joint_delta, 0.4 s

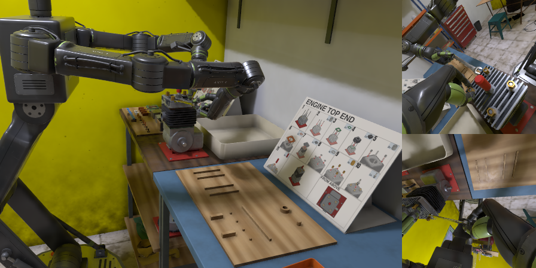R joints 84 22 -83 38 124 -115 66, 497 -138 256, -76 65 -9, 3 -10 -99, 0, tips 16 40 124, 17 52 126, 6 46 62, -10 44 55, -22 42 50. L joints 82 26 -75 71 115 -80 -60, 511 50 238, -7 -5 -100, 22 97 -6, 0, tips 15 -36 124, 16 -59 126, 7 -44 69, -10 -40 61, -21 -40 55. Torso joints 466. Base. Camera 311 -1201 559, 18 92 -35, 98 -18 4

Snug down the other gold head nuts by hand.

R499499500499500501499501t501517493i502488495m500500500r500500500l501500500 L538325479214521225116500t501488496i503515495m500500497r500500497l500499497 T501 B500500500
